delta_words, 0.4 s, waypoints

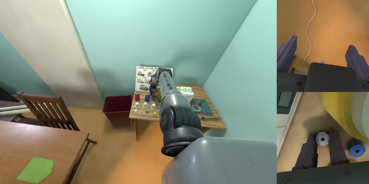R 164 784 760, 0 100 0, 54 0 -84, 25. L -302 790 -54, 0 100 0, 7 0 100, 94. Base. Head -86 44. Camera 798, 0 69 72, 100 0 0

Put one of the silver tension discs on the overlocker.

R right 39 up 133 near 15 tipaway 0 close 25 L right 0 B500500500
